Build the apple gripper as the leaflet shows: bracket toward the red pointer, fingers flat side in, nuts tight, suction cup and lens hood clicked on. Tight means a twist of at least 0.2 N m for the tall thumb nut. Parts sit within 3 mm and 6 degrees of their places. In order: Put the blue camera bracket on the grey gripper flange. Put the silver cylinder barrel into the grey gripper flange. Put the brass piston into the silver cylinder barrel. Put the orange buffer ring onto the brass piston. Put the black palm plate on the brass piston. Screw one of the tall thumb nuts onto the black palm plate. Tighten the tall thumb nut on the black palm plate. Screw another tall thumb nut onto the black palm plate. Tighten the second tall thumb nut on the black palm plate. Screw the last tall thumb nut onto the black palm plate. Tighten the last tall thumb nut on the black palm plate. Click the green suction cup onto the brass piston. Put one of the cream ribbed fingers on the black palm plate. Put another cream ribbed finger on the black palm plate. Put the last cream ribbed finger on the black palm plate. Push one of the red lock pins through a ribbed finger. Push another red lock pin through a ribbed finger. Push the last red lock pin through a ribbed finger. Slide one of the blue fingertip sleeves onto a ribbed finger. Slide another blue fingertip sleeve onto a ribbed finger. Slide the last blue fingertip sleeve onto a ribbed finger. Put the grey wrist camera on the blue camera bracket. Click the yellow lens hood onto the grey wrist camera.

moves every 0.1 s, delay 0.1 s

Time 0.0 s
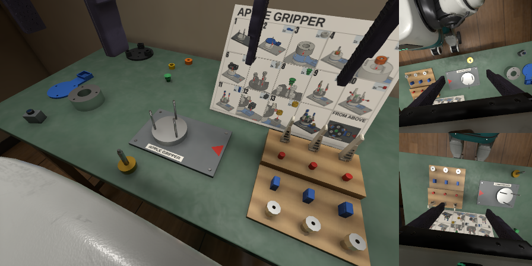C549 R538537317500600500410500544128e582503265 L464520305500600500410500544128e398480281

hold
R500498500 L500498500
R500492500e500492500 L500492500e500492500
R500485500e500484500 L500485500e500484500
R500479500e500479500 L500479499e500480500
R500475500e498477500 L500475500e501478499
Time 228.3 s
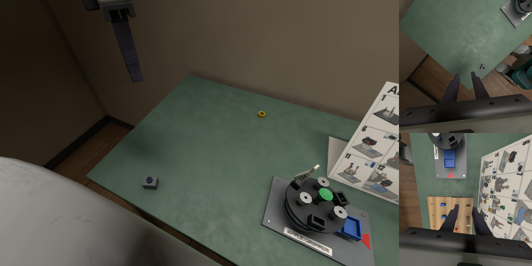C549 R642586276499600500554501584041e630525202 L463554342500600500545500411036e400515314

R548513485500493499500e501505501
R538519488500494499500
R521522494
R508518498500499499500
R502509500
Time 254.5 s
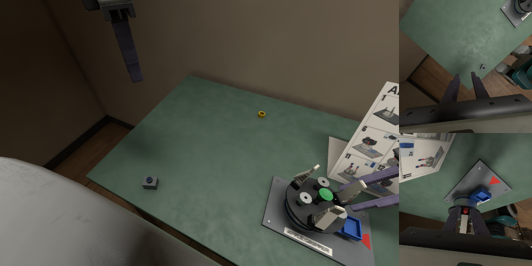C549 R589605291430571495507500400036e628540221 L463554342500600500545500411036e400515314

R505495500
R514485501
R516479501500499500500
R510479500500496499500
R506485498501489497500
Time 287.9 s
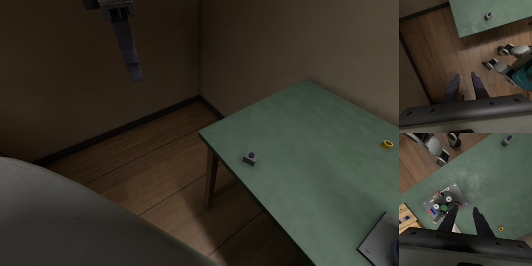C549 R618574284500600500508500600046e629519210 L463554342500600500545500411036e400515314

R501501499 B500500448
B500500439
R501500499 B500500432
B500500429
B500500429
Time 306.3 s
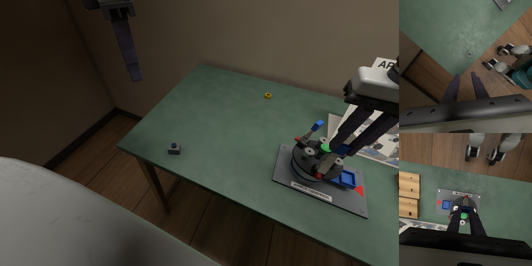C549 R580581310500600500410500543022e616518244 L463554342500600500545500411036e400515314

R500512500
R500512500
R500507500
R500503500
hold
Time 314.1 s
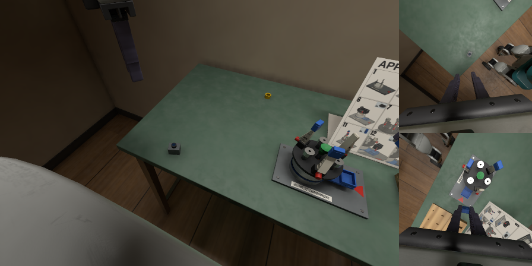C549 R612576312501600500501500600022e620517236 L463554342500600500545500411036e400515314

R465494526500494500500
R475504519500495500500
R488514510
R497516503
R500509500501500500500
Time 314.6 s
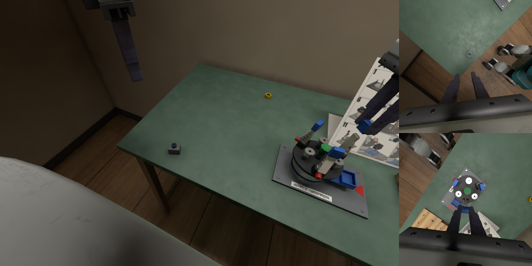C549 R598577322500600499493501600022e612517249 L463554342500600500545500411036e400515314

hold
hold
hold
R501503500
R501506501
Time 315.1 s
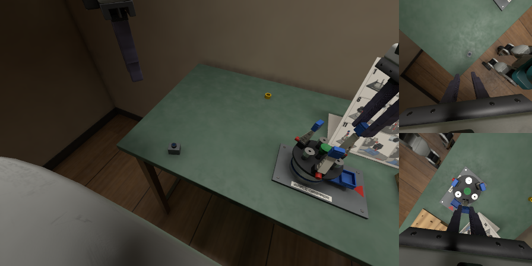C549 R598578322500600500493500600022e612518248 L463554342500600500545500411036e400515314

R500506501
R500505500
hold
hold
hold
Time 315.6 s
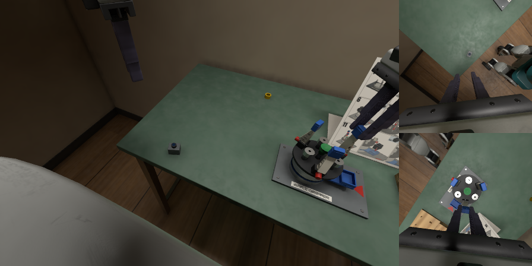C549 R598581322500600500493500600022e612519248 L463554342500600500545500411036e400515314

R500506500
R500512500
R500512500
R499507500
R499503500
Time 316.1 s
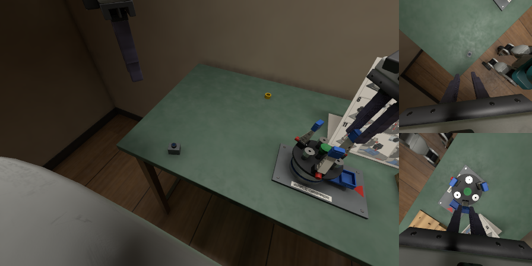C549 R598585322500600500493500600022e613520248 L463554342500600500545500411036e400515314

R500501500
hold
hold
R500501500500500500515 L504513499500492500528
R500501500500500500510 L509528499500483500500
L512540499500476500500
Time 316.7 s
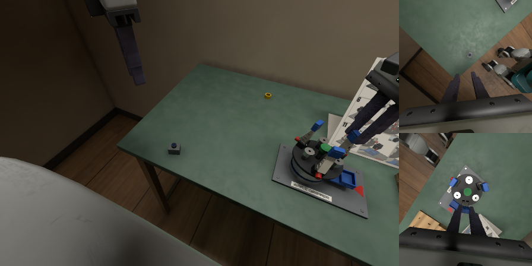C549 R598585322500600500493500600024e613521249 L465558342500600500553500415036e400515314

L514547498500472500500
L516551497500470500500
L516551497500469500500
L516551497500470499500
R500498500 L515551498500471499500e508510507
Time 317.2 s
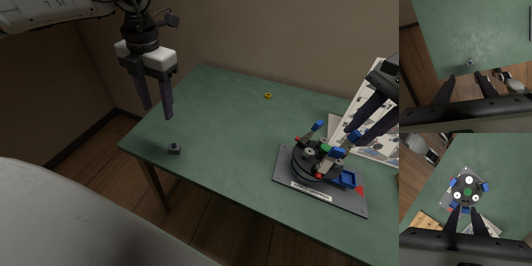C549 R598585322500600500493500600032e613521248 L473585341499600500589501455064e402522317

R500488500 L514550498500473499500e511509508
R500476498 L512548498501477500500
R503470487 L507540498501485500500
R507470474 L503529499500493499500
R509473463 L501515500
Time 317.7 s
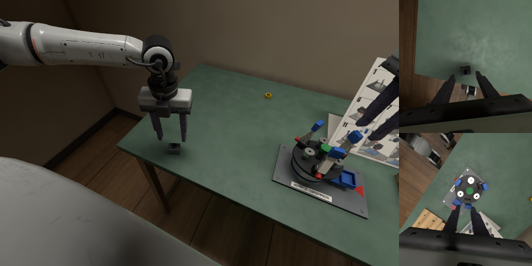C549 R599575318500600500493500600032e614517246 L479610340499600499600501494064e408528321

R510477457499501500500e517489463
R512481455e517493460 L500500500
R511482454499501501500e515496460
R511482454
R511483453499501500500
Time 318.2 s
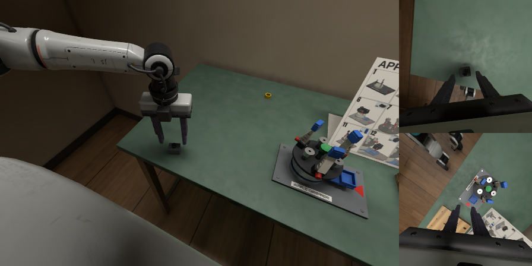C549 R605563295500600501494499600032e623512226 L479612340500600499600500494064e407530322

R512483454
R511484456
R509487464
R506490474
R503494487499501501500
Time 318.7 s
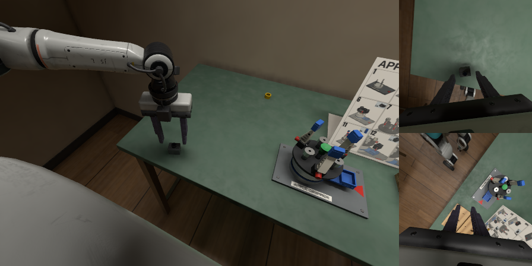C549 R611554272501600501495499600032e628514205 L479612340500600499600500494064e407530322

hold
hold
R500501500
hold
hold
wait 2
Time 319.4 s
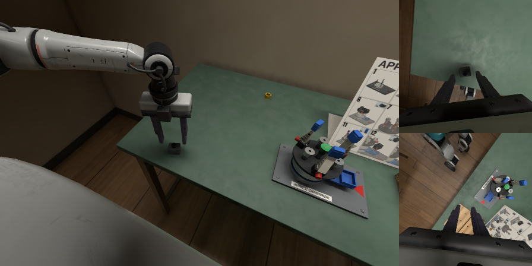C549 R611554270500600500496500600032e628515202 L479612340500600499600500494064e407530322

hold
L499510501501500500500
L498520501
L499523500
L500520500
L500512501
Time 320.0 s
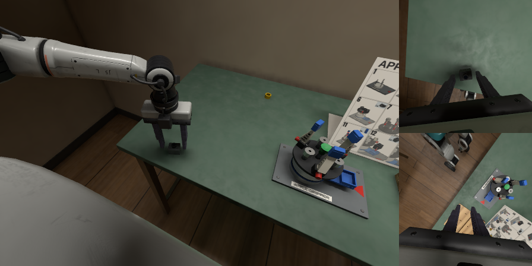C549 R611554270500600500496500600032e628515202 L478620340500600500600500494064e408533322

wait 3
L500500500500500500460
L500500500500500500460
L500500500500500500460
hold
L500500500500500500460
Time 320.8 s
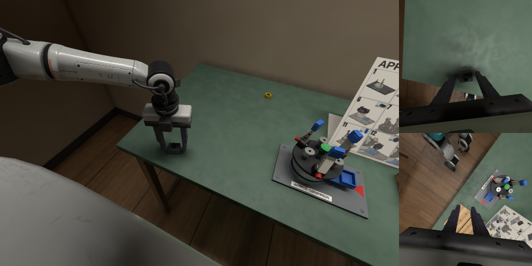C549 R611554270500600500496500600032e628515203 L478622340500600500600500494054e408534322

L500500500500500500490
L498494500500502500490
L496484500500505500490
L490477501500513500500e488489493
L482476502500525500500
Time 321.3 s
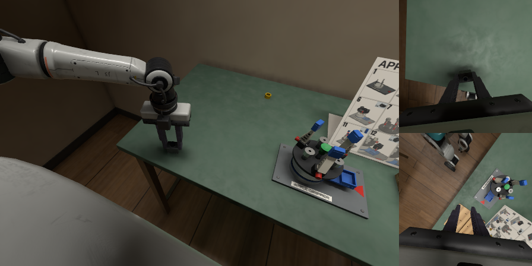C549 R611554270500600500496500600032e628515202 L477619340500600500600500491039e407533322

L477480503500531500500
L475484504500532501500
L478487503499529501500
L483491502499523501500
L489495502500515500500
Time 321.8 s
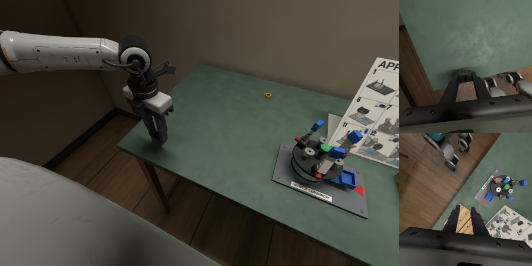C549 R611554270500600500496500600032e628515202 L466609342500600500581500441039e397530315

hold
hold
L500500500500500501500
hold
hold
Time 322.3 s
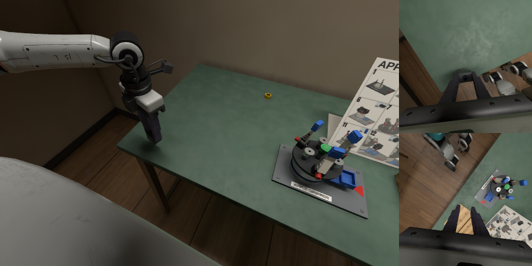C549 R611554270500600500496500600032e628515202 L463607342500600500572500431039e395531313

B501500497
B505500488
B511500475
L502500501 B516500463
R502501500 B521499452
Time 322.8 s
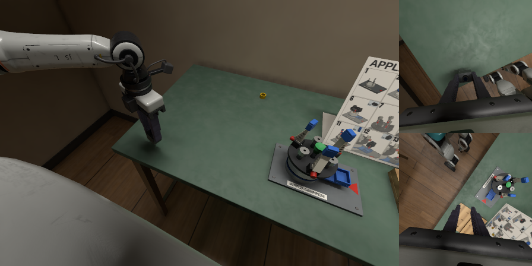C549 R611554270500600500496500600032e628515203 L463607342500600500572500431039e395531313

B525498442
R501500499 B528498434
L501500500 B530498429
B531498426
B531498426
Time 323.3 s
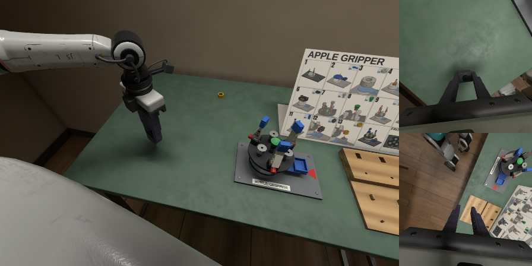C549 R612554270500600500496500600032e628515202 L463608342500600500572500431039e395530313

B530498428
B528498433
B525498440
B522499448
B517500458
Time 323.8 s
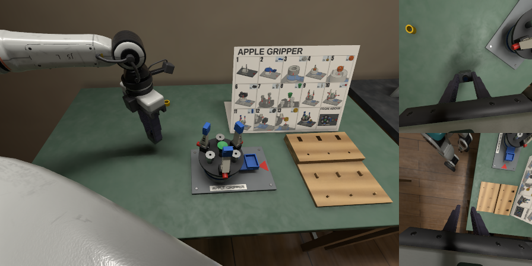C549 R612554270500600500496500600032e628515202 L463608342499600500572500431039e395530313

B512500470
R499500500 B507500483
R499500500 L499499499 B502500491
R499500501 L498500499 B500500485
R499499500 L499500500 B500500469
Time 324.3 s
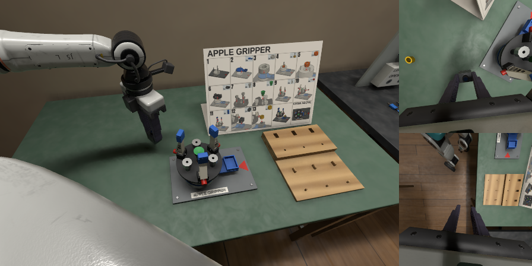C549 R611554270500600500496500600032e628515202 L463608342499600500572500431039e395530313

R501500499 B500500457
L502499500 B500500457
B500500468
hold
L498500500
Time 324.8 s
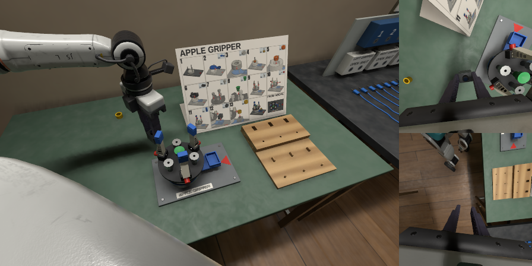C549 R611554270500600500496500600032e628515202 L463607342499600500572501431039e395531314

R499500501 L499500500500500499500
L500500500
hold
hold
hold
L500486500
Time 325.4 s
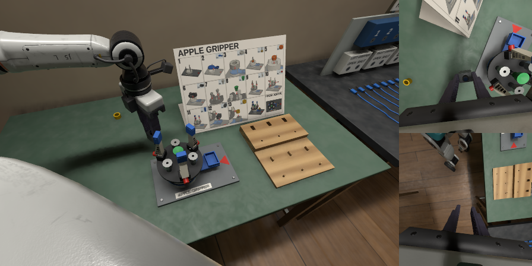C549 R611554270500600500496500600032e628515202 L463607342500600500572500431039e394531313

L500471500
L500459500
L501452500
L503449499500501500500
L508450497500502500500
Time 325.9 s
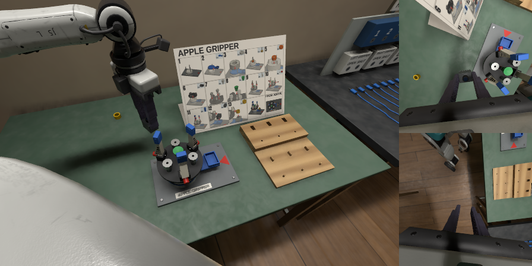C549 R611554270500600500496500600032e628515202 L463594342500600500572500431039e394527312

L519455493499505501500e518479510
L530463490499509501500e526476514
L540476487500512501500
L546488484500513500500
L548496483500514499500
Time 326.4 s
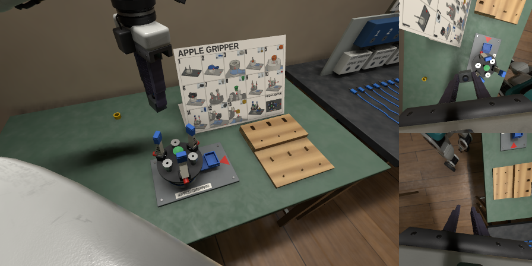C549 R611554270500600500496500600032e628515202 L473569339500600500565500424039e405516318

L549500483500515499500
L548507483500514499500e541492512
L545516484500513499500e539497510
L537529488500511499500e532506509
L527540492500508499500
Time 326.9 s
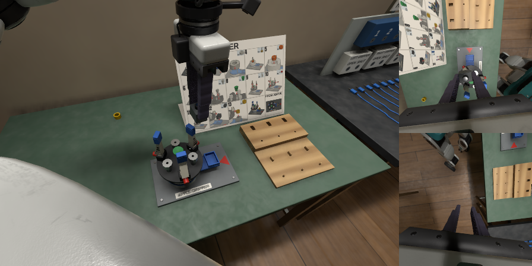C549 R611554270500600500496500600032e628515203 L502571329499600500540500408039e428512326

L514547495500504499500
L505551498
L501551500
L500547500
L500538500
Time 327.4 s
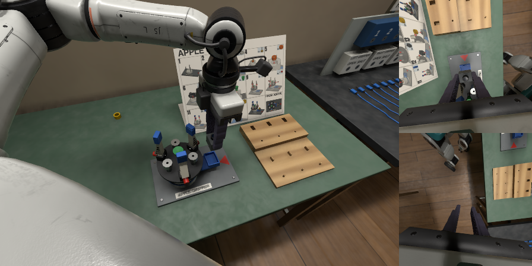C549 R611554270500600500496500600032e628515202 L510596326500600500533500406039e436523330

L500527500
L500513500
L499503500
hold
hold
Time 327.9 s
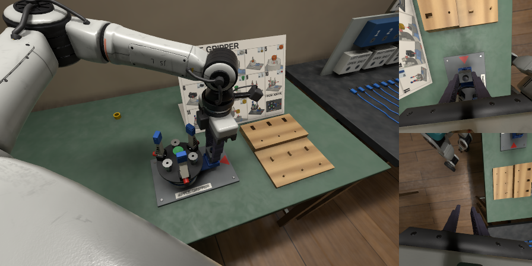C549 R611554270500600500496500600032e628515202 L510609326500600500533500406039e436529331

L500503500500501500500e501499500
L500506500e501499500
L500506501
L500504501
hold
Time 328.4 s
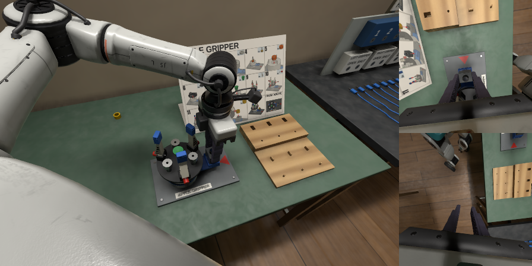C549 R611554270500600500496500600032e628515202 L510611327500600500532500405039e436528331

L500501500
hold
hold
L500503500
L500506500
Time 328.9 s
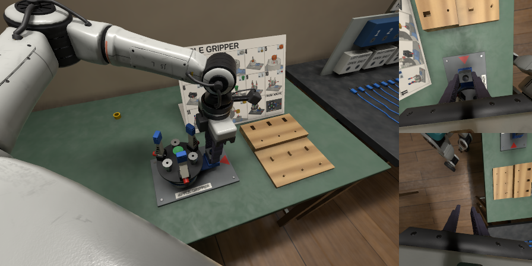C549 R611554270500600500496500600032e628515202 L510611326500600500532500405039e436529331

L500506500
L500504500
hold
hold
hold
L500502500499500500514
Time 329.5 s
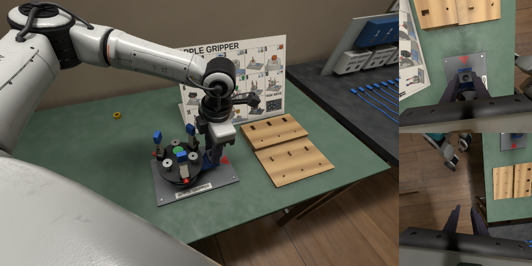C549 R611554270500600500496500600032e628515203 L510613326500600500532500405039e437530331

L500502500499500500510
L500502500500500500500
hold
hold
hold
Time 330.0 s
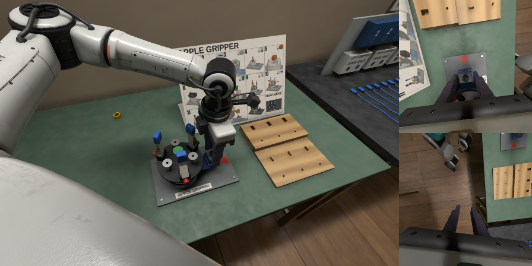C549 R611554270500600500496500600032e628515202 L510614326500600500532500405049e437530331

L500492500
L500480500
L500466500
L500455500
L498450501500499500500
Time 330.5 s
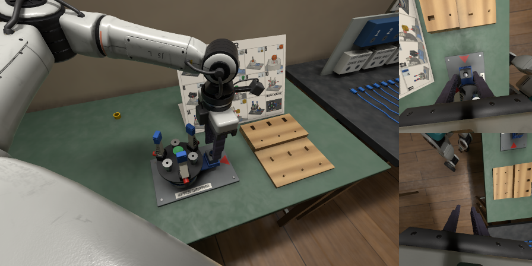C549 R611554270500600500496500600032e628515202 L510603326500600500532500405049e436526330

L494449504500498500500
L485453509499495501500e486478493
L474461516499490501500
L465473522500486500500
L459486525500484500500
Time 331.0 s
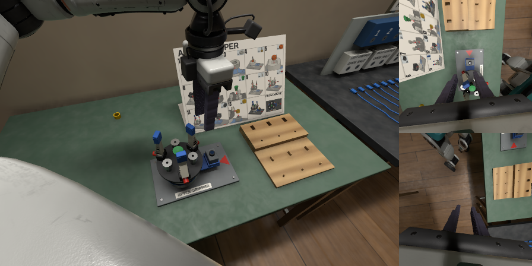C549 R611554270500600500496500600032e628515203 L501578332501600500543500410049e428515327

L456495527500483501500
L455499528500483501500
L455500528500483501500
L454500528500483501500e471505486
L454500528500483501500
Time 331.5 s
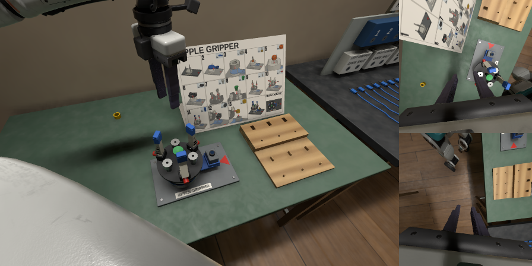C549 R611554270500600500496500600032e628515202 L477575347501600500570499428049e409519321

L455500528501483501500
L455501528501483501500
L455500528500483500500
L455500528500483500500
L455500528500483501500
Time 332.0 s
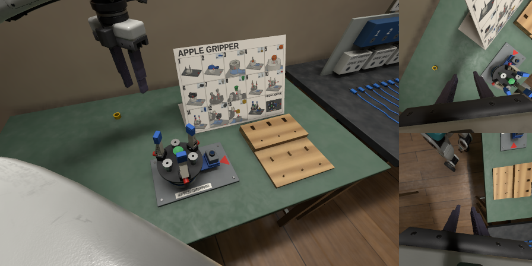C549 R611554270500600500496500600032e628515202 L451575362501600499589499455049e397523314

L455500528501483501500
L455500528501483501500e495499495
L455505527500483501500
L457511527501483501500
L463523524501486501500
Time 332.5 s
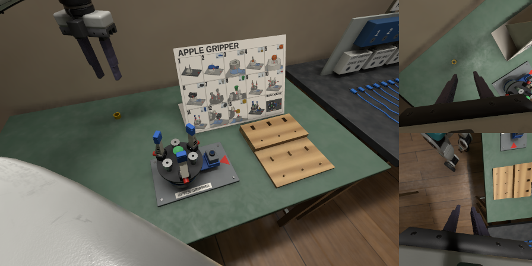C549 R611554270500600500496500600032e628515203 L426577377501600499599499486049e393524311

L471535519501489501500
L481545513501493501500
L491550506501497501500
L498552502501499500500
L501552500
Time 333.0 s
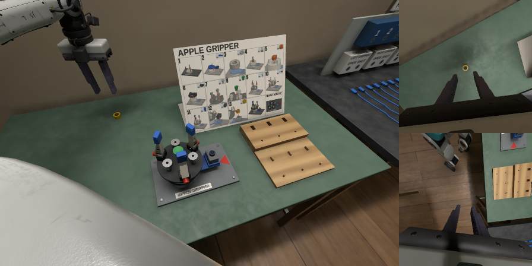C549 R611554270500600500496500600032e628515202 L414599384500600499600500501049e394530312

L501546500
L501536500e504507503
L500522500e502502501
L500509500
hold
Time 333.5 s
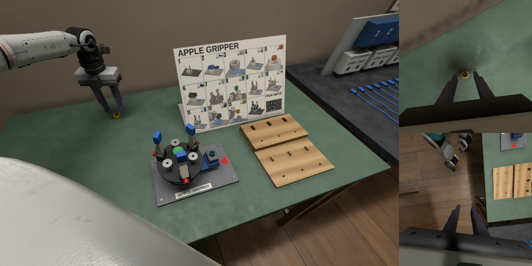C549 R611554270500600500496500600032e628515202 L414619384500600500600500502049e395535313

hold
L499508500
L498516499
L499518499
L500515499
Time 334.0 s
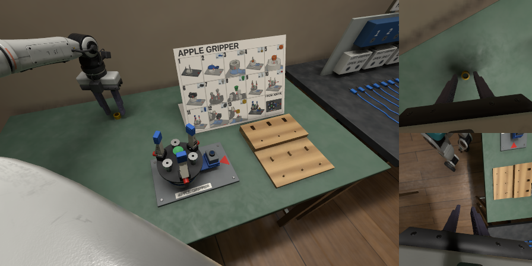C549 R611554270500600500496500600032e628515202 L414623384500600500600500502049e395536314

L500509500
L500503500
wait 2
L500500500500500500460
L500500500500500500460
L500500500500500500460
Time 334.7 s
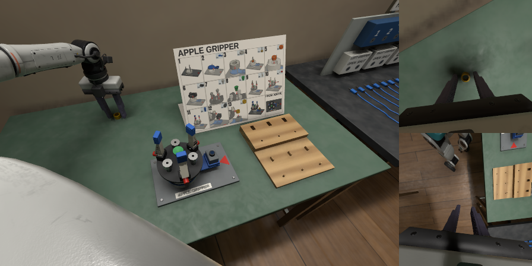C549 R611554270500600500496500600032e628515202 L414627384500600500600500501049e396537314

hold
L500500500500500500460
L500500500500500500474
L500498500
L500486500
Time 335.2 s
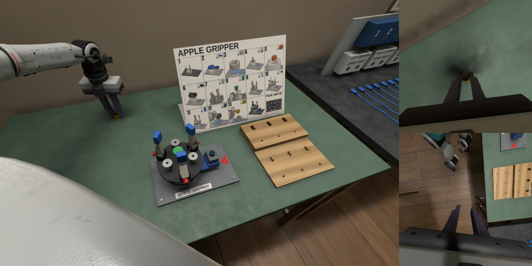C549 R611554270500600500496500600032e628515202 L414627383500600500600500501025e396537314

L500471500
L500457500
L500449500
L500446500
L500446499
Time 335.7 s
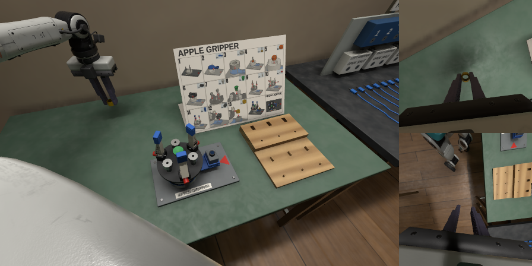C549 R611554270500600500496500600032e628515202 L414606384500600501600500501025e393533312

L503447498
L508448495499503501500e504483501
L519454489499507501500
L530463482500511500500
L538477477500515500500
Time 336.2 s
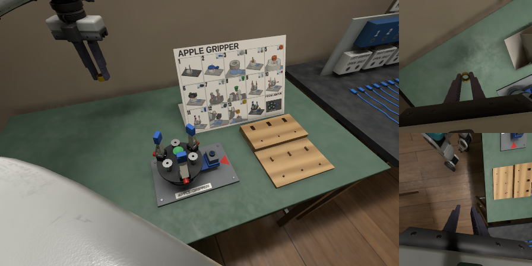C549 R611554270500600500496500600032e628515202 L420578380500600501600500494025e393525311

L543489473499517500500
L547497472498517500500
L548500472499518499500
L548501471499518499500e507496505
L547501471499517499500e511492507
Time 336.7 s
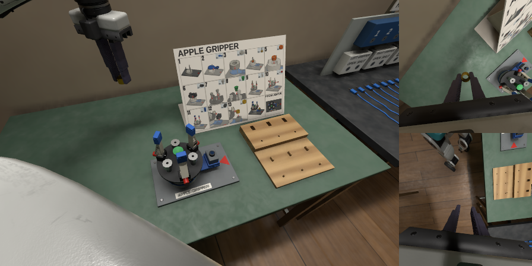C549 R611554270500600500496500600032e628515202 L444573365499600501593501462025e394523312

L547501472499518499500
L548501472499518499500
L547501471499518500500
L547500471500518500500
L547500471499517499500
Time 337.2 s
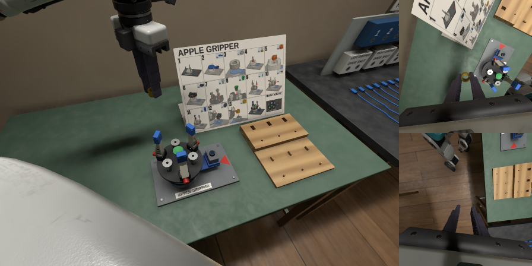C549 R611554270500600500496500600032e628515203 L471573350499600500574501433025e403519317

L547500472499517499500e530490513
L547501472499518499500e533489512
L547502472500518499500e535491511
L545509473500517499500
L541518475500516499500
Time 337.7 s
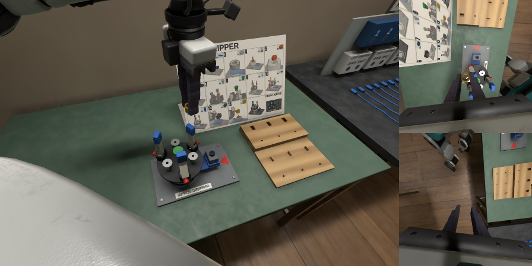C549 R611554270500600500496500600032e628515203 L497574334499600500548501412025e421514325

L532532481500512499500
L522544487500508499500
L512550493499504499500
L504549497
L500540500500501499500e502516503
